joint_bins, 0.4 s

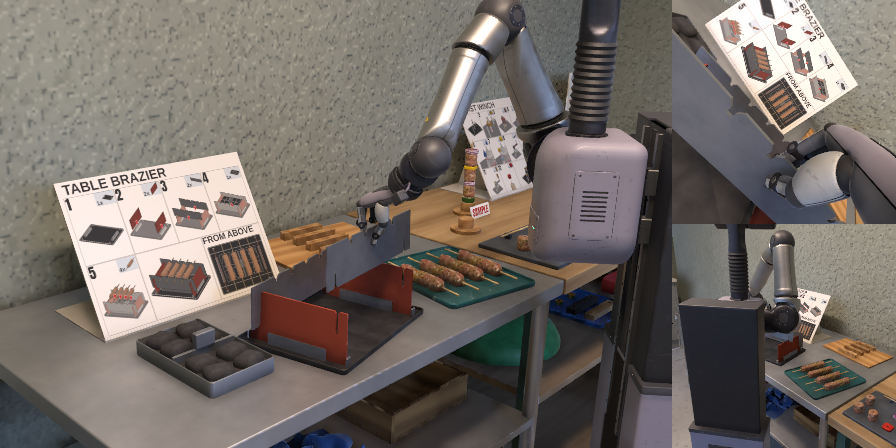R joints 158 -4 41 126 -76 -53 130, 409 -20 178, 5 -6 -100, 84 -54 7, 0, tips 13 34 104, 21 42 106, 6 44 105, -8 36 47. Torso joints 785. Base. Camera 375 1358 641, 7 -95 -30, -100 -8 2

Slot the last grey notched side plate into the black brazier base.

111 122 141 119 121 114 140 0 128 128 128 128 128 128 128 128 128 128 128 128 129 128 128 128
